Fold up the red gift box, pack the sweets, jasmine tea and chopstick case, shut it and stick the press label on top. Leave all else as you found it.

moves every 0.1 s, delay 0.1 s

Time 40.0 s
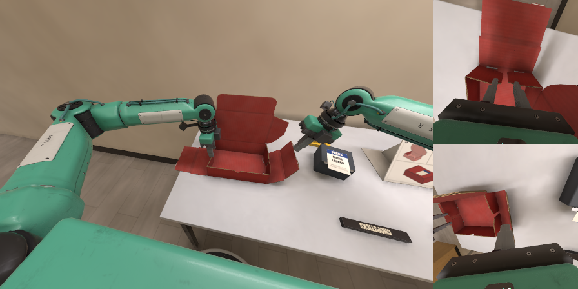C545 R579603340462592506591538486000e654552261 L497620354510599499516499599035e399566337

R508541499
R500534500500500500500
R498518500 L498510501
R499508500
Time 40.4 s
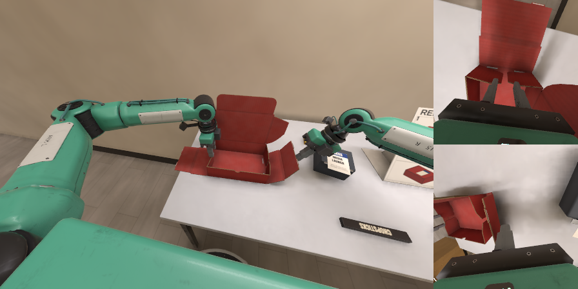C545 R582616340459591506590542486000e655558259 L497620354510599499516499599035e399566336

R499506500
hold
hold
hold
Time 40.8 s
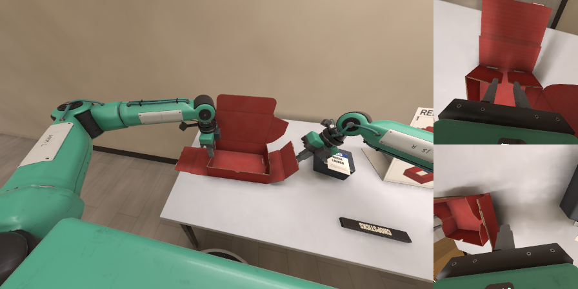C545 R582617340459591506590542486000e655558259 L497620354510599499516499599035e399566336

hold
hold
R499501501
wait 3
R489498501500500501500
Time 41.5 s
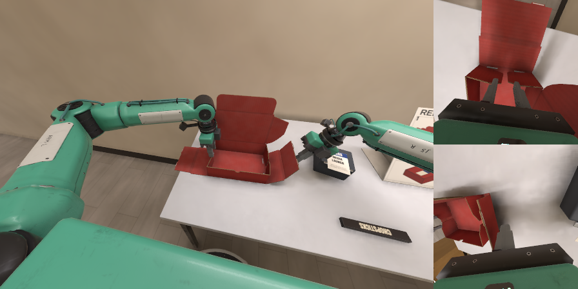C545 R582618340459591506590542486000e655558259 L497620354510599499516499599035e399566336

R479495502
R473488503500500497500
R473483503499501492516e487482525
R471486504499500496500e487487524 Le500503500
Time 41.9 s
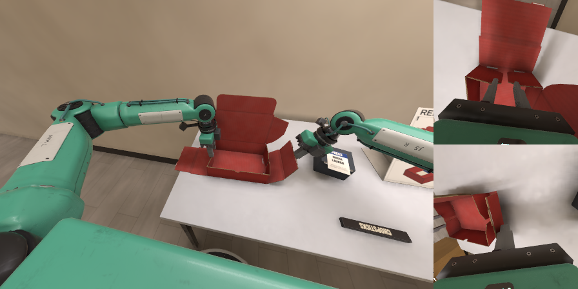C545 R574614341461592507591540486000e652555266 L497620354510599499516499599035e399566337

R471494505501500503531
R471504505503501507500
R470510506505502507516
R472514506505502505500
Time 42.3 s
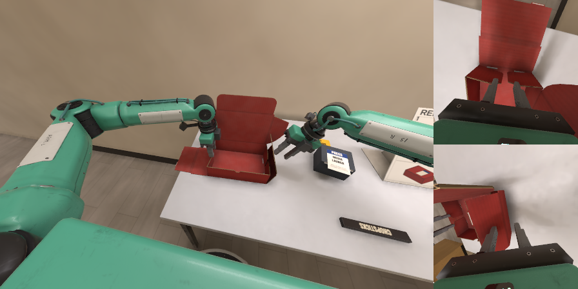C545 R563612343459591508590541486039e649555271 L497620354510599499516499599035e399565337

R476514505504502503494
R483514504504502501500
R487511504504502500500
R493507502
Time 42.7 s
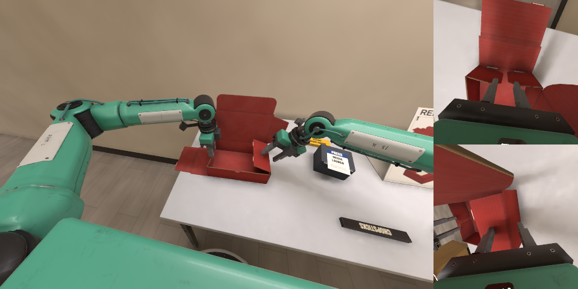C545 R554618345455588515587547486053e647559275 L497620354510599499516499599035e399565336

R497503501
hold
R500501500
hold
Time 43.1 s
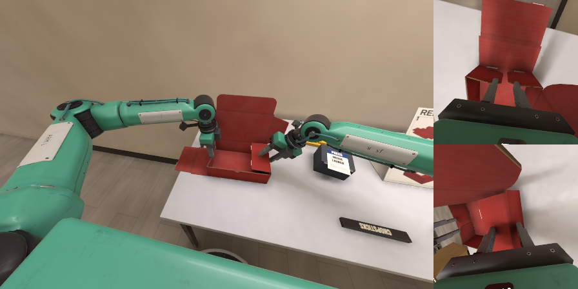C545 R552620345455588518587547486047e646560276 L497620354511599499516499599035e399565337

hold
R501503503503501494496 L498512501
R501505506506503488491e492488512 L498514501499500500497
R500506508507503485500e488484516 L498515501
R499506508506503485497 L498515501499500501503
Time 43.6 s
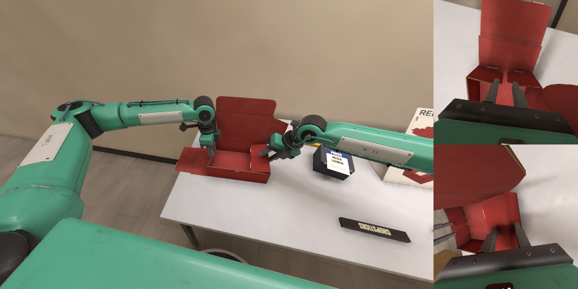C545 R552621347465591523591539486039e645559278 L497621355511599499516499599030e399566337

R500508507506503485500
R500509507507503485497 L498514501
R501512505507502485500
R500514504507501485497
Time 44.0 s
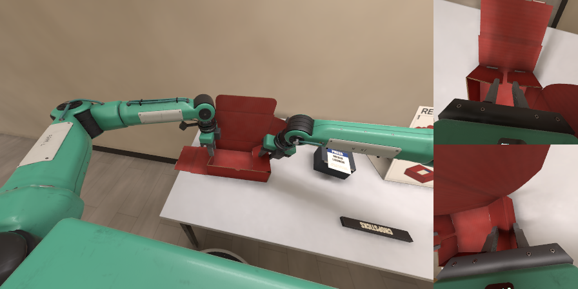C545 R553622349486593533597520485034e640551285 L497619355511599499516499599030e399565337

R500521503506501485500
R500526503505501486497
R502522504
R503514505501500497490
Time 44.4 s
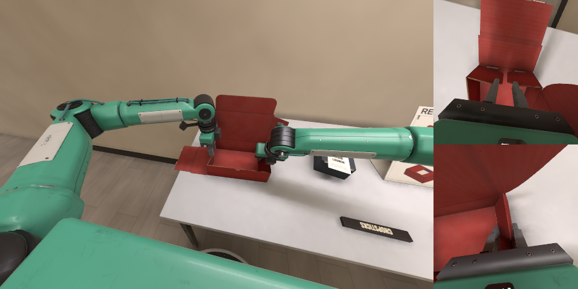C545 R553629350506591541599501485031e632551292 L497619355511599499516499599030e399565337

R505508504
R504505502500500500490
R504504502500500501490
R503503501500500501491
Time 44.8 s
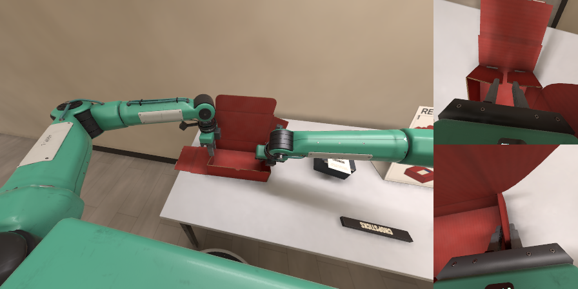C545 R555631351506591541599500485017e632552293 L497619355511599499516499599030e399565337

hold
hold
hold
R502501501501500496505
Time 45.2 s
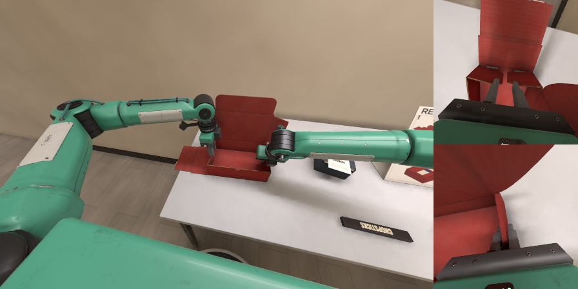C545 R556631351506591541599501485011e633553292 L497619355511599499516499599030e399565337

R503500501503500492500
R506498500505500487500
R509496499506500484512
R510495498506499482500
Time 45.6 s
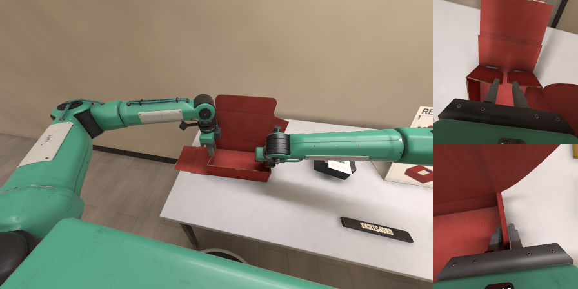C545 R558630350519586546598486485030e629551295 L497619355511599499516499599030e399565337

R508494499506499483513
R507495499504499488500
hold
R502503500
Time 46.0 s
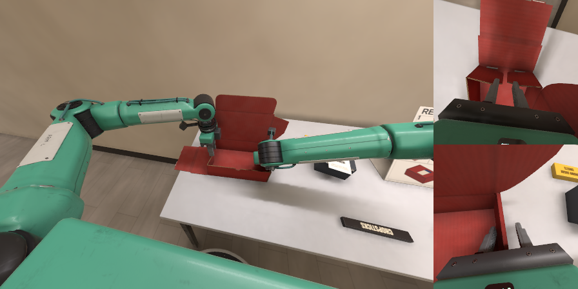C545 R560629350532579552595472486044e625548299 L497619355511599499517499599030e400565337

R502507500
R503510499
R503512499
R504515499
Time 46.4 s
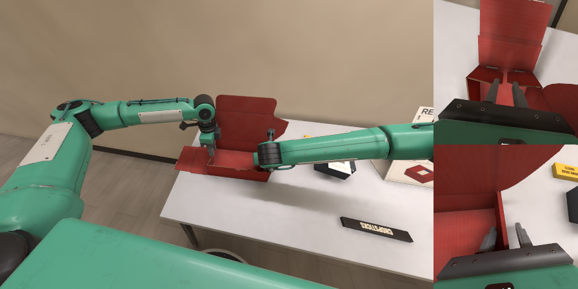C545 R560630350531579552595472486043e624549299 L497619355511599499517499599030e400565337

R504517499
R504515500
hold
hold
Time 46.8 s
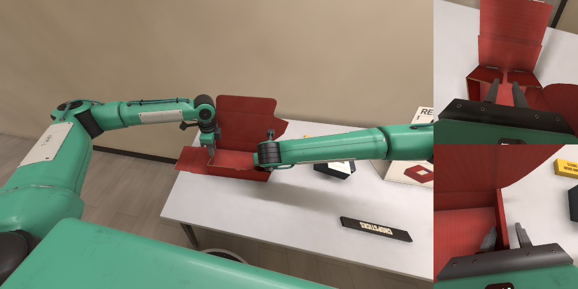C545 R560631350531581550595472486043e624550300 L497619355511599499517499599030e400565337

hold
R505516501
R505519501
R505519501
hold
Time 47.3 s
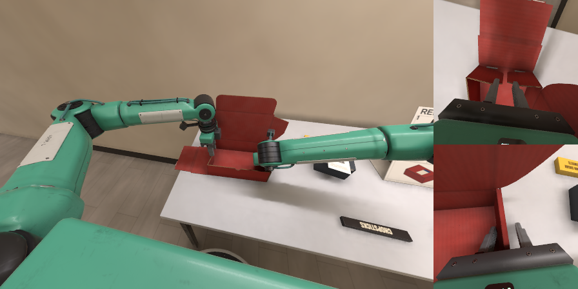C545 R560632350531582549595473486043e625550300 L497619355511599499516499599030e400566337

hold
R504503502
R502491502504500498495
R499490504503500503500
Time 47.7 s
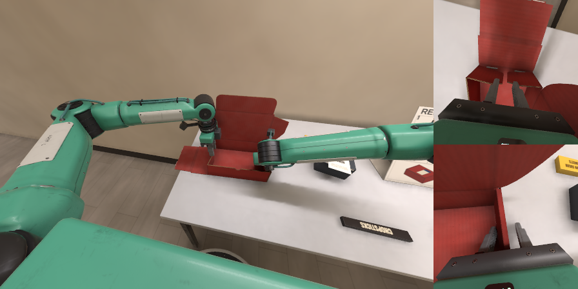C545 R560631350531582548595472486043e624550299 L497619355511599499517499599030e400565337

R495495504500501510495
R492501502497501514500
R491503502496501514495
R490504502495501514500
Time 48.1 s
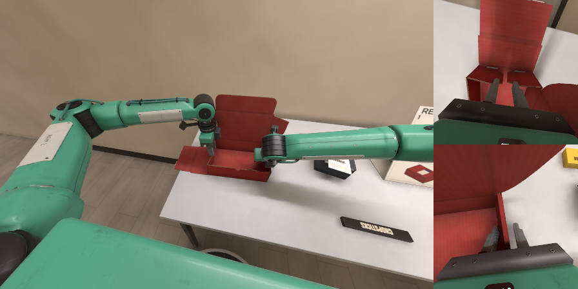C545 R557630351518588545598488485029e629551295 L497619355511599499516499599030e399565337

R491503502495501514491
R496502501497500509500
R501501501499500504490
R503501500
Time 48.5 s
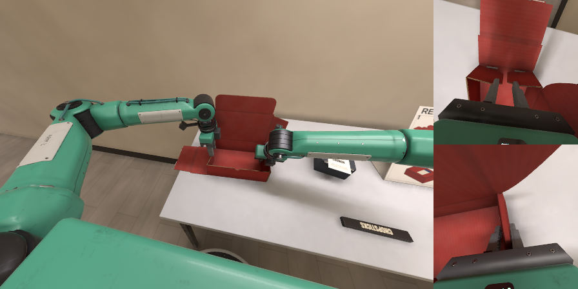C545 R555631351506591541599500485012e632553292 L497619355511599499516499599031e399565337

hold
R501500500
R501500500500500500494
R501500500500500500494
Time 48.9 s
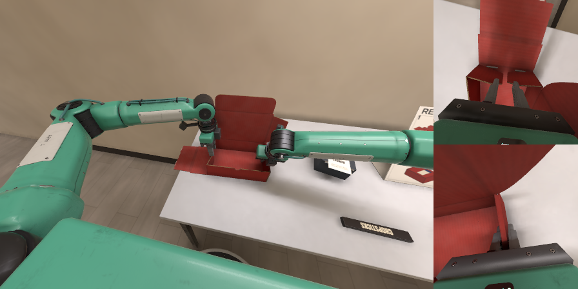C545 R556631351506591540599500485009e633553292 L497619355511599499516499599031e399565337

R500500501500500500500
hold
hold
hold
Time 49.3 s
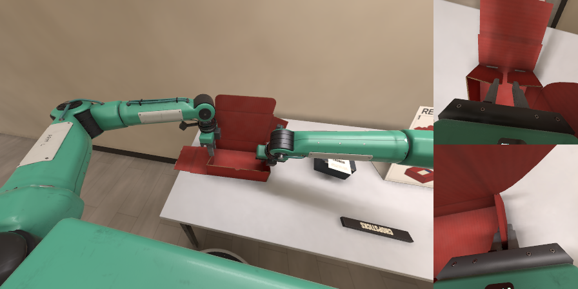C545 R556631351507591540599499485009e633553292 L497619355511599499516499599031e399565337

R502501500501500498510
R505501499503500494507
R507499498505500488500
R508497498506499484511e484490513
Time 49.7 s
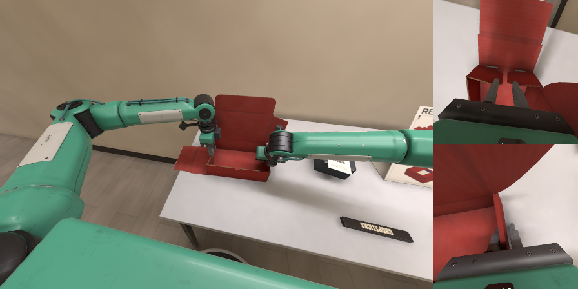C545 R557631351512590543599494485017e632553293 L497619355511599499516499599030e399565337

R510495497507499482500e484488513
R510495498506499483516
R507496499504500488500
R503499499
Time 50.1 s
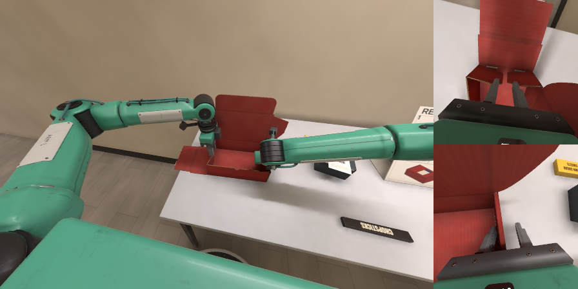C545 R560629350531580552595472485043e625548298 L497619355511599499517499599030e400565336

R503503499
R503508499
R503509499499500499500
R504511500
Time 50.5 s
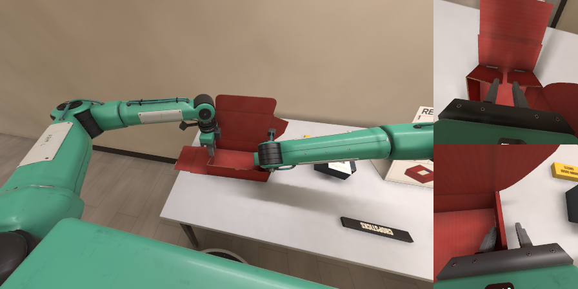C545 R560630350531579552595472485043e624549299 L497619355511599499517499599030e400565337

R504512500
R504513500
R504513500
hold
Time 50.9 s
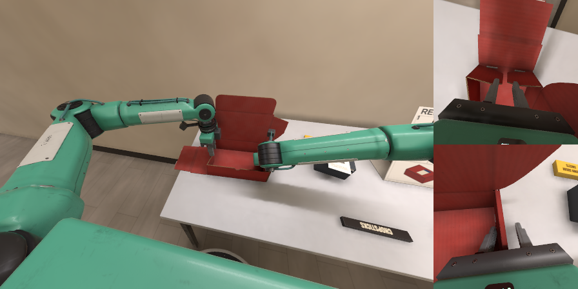C545 R560631350531580551595472486043e625550299 L497619355511599499517499599030e400565337

hold
hold
R505514501
R505517501
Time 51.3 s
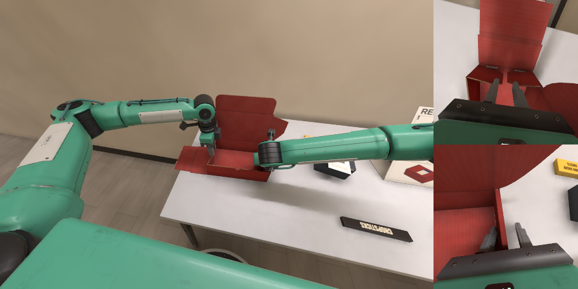C545 R560631350531581550595473486043e625550299 L497619355511599499517499599030e400565337

hold
hold
hold
R506519502
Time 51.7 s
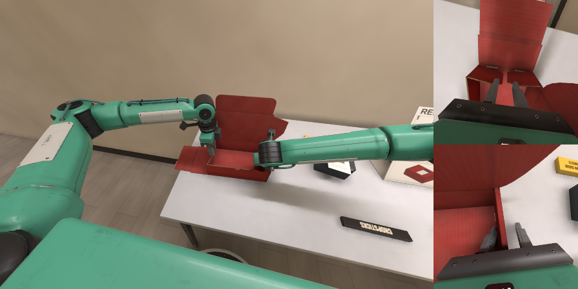C545 R560631350530582549595473486043e625550299 L497619355511599499516499599030e400565337

R506522502
R507522502
hold
hold
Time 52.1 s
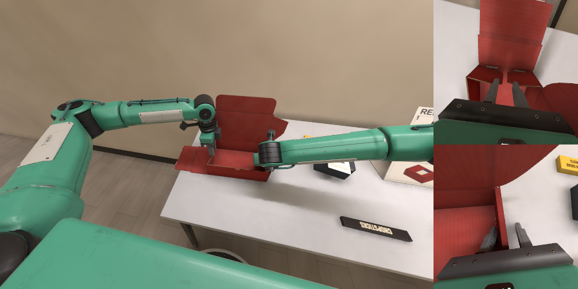C545 R560632350530582549595473486042e625551300 L497619356512599500516499599030e400566338

R501513504504500507495 L498512500
R495507505503500516492 L498509500499500502511
R493501507503500519500 L498506500
R493495507503500516494 L497502500499501501492
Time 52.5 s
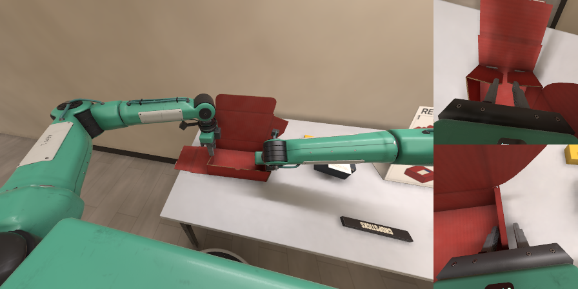C545 R557632350518586549598488486034e629552296 L497618355511599500516499599037e400565337

R492498505503499510500 L490494501501508500500
R491500501502499504496 L481483502503517498485
R493507498 L474482502505525496500
R496512498 L469491503506530495497
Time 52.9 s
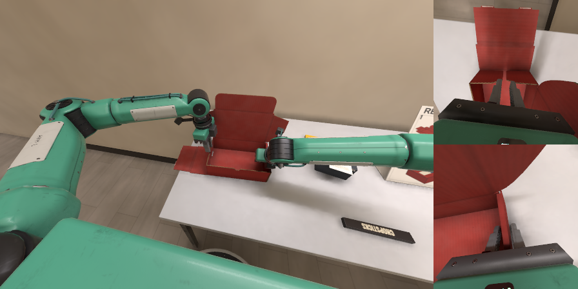C546 R554632351507586551599500486024e632554291 L490613355513599500537495593018e392563332

R498513498 L468500504507533494500
L468503506507533494496e465501476
R500511499 L467506505507533495500
L467508505507533495497
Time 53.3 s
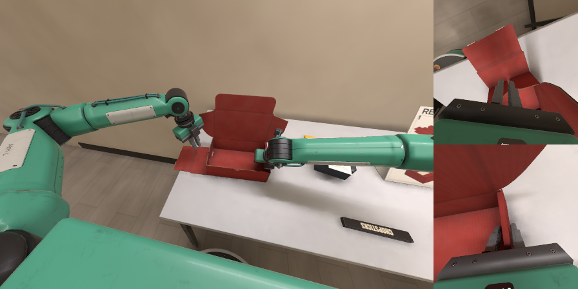C546 R554633351506587549599501486024e632555292 L477614358522598502574482565011e378564323

L468515504507534495500
L468522504507534495500
L468527504507533495500
L468529504507532495494
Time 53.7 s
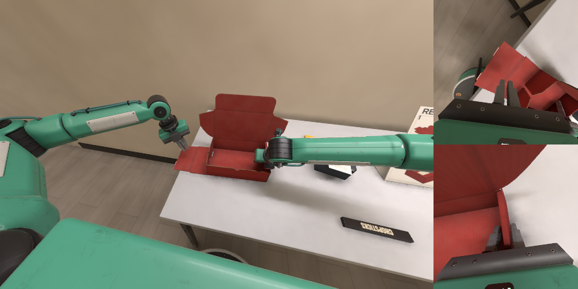C546 R554633351506587549599501486024e633555292 L463622359530595499593471522006e367568312

L472535503506529495500
L477538502505524496500
L487529500503515498500
L495516500
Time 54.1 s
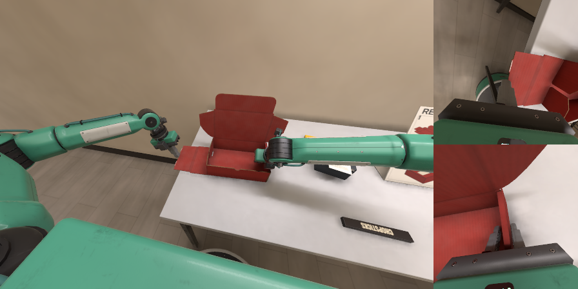C546 R554633351506587549599501486024e633555292 L454636361535594495593465488000e363572306

L500509500
L501506500e502499503
hold
hold
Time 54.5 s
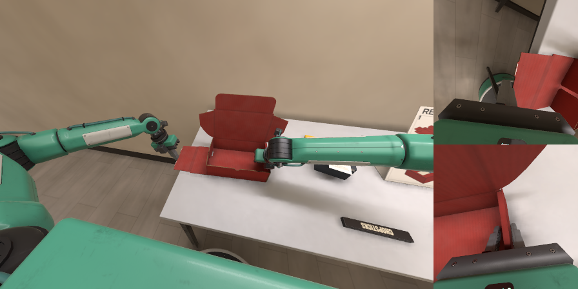C545 R554633351506587548599500486024e633554292 L453639361534594495593466487000e363572306

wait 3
L504499499
L506498498
L506496498
L505494499
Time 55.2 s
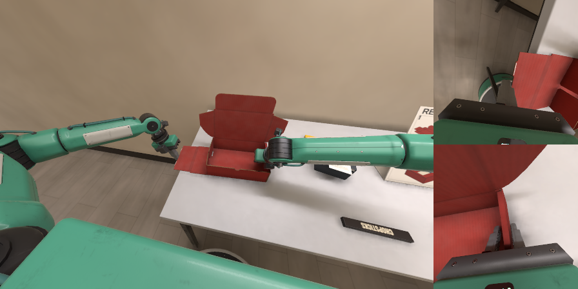C545 R554633351506587548599500486024e633554292 L455639360534594495593466487000e363572307

L506488499
L507482498
L511476498
L516475497
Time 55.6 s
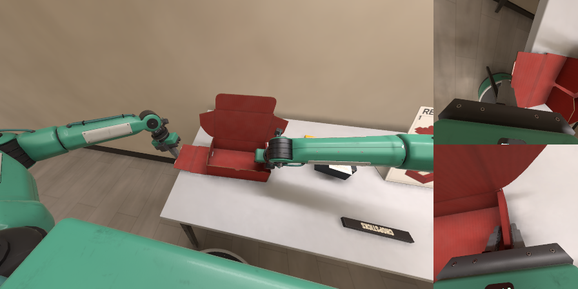C546 R555633351506587549599500486024e633555292 L456634360533594495593466487000e363571307

L521478496
L524483496
L526490496
L524493496
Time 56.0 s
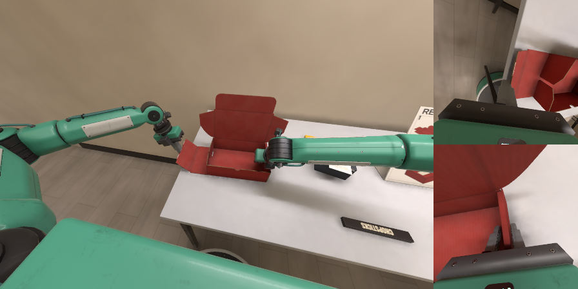C545 R554633351506587549599501487024e633555292 L463625359534594495593466487000e367569312

L521488496501500501500
L518481497501500502500e513492514
L520476497500500502500
L523476497500500502510
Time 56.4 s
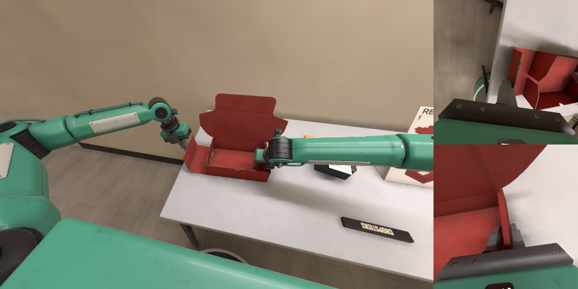C546 R554633351506587549599500487024e633555292 L471619358532595496594468487000e372567317

L526480496500501499509
L529485496499501495521
L531493495499500492500
L531501495499499490528
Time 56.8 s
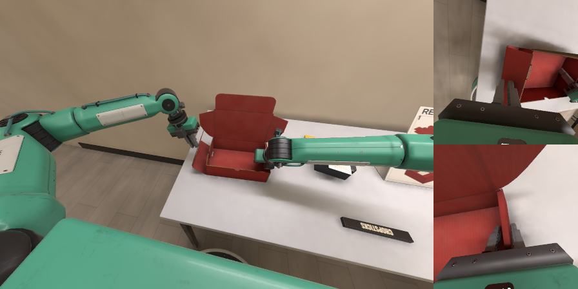C545 R554633351506587548599500486024e633555292 L481612356535594495593465487026e377567322

L531510496501499490500
L529514498504498492500e509509506
L525515499506497495500
L519513499506497497500
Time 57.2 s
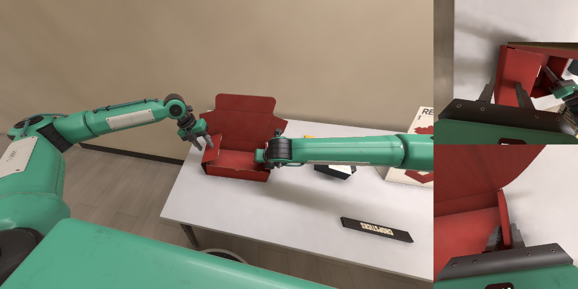C545 R554633351506587548599500486024e633555292 L492615355546589497588454487046e380570324

L511509500504498499500
hold
hold
L500501500
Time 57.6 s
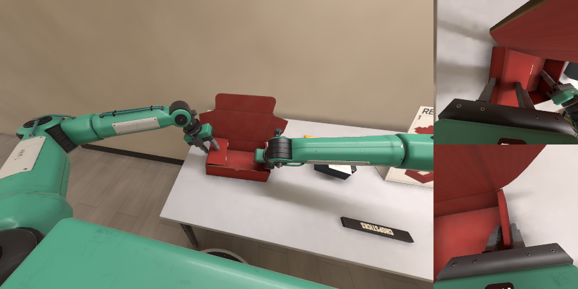C545 R554633351506587548599500486024e632554292 L497618355548588504587453487046e382571325

hold
L500502500502499503497
R501511500 L501504502505498507500
L502506504509497510500
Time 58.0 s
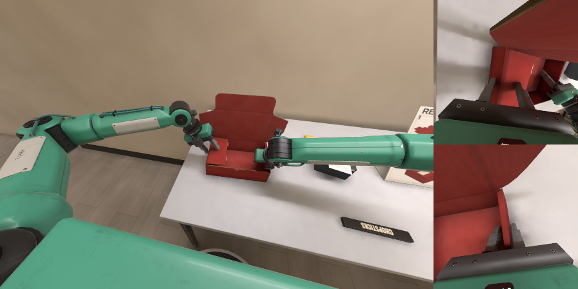C545 R554633351506587548599500486024e632554292 L497618355547588505588454487046e382571325

R501512500 L503506505511496512492
L502507505511496513490
L503508504511497513500
L502510504511498512497
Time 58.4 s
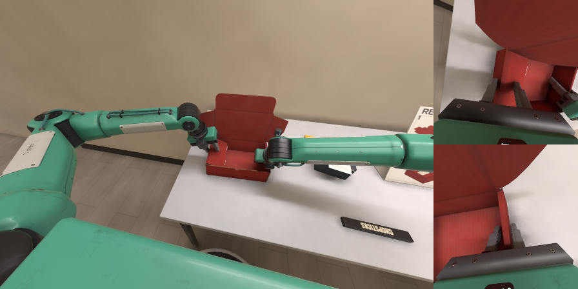C545 R554633351506587548599500486024e633555292 L498620357530593521595472486037e390568331

L502512504511499512500
L501517504510499512496
L501523503510499512500e523503511
L501526503508499510497e520505509
